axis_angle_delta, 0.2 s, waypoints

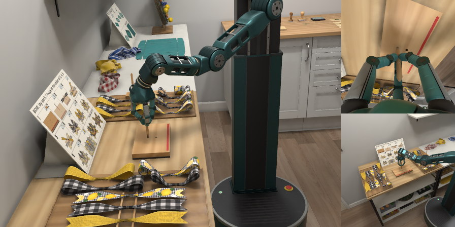R 390 -524 957, 0 4 -100, 26 96 4, 4, tips 0 -10 152, 9 5 152, -9 5 152. Base. Camera 1773 -385 1633, -91 -3 -42, 0 100 -7

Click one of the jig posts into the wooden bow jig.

position: 0.0 0.0 -0.6; gripper: 0.0; thumb: 0.0 1.2 -0.6; index: -1.6 -1.0 -1.0; middle: 1.6 -1.0 -1.0
base: 0.0 0.0 0.0
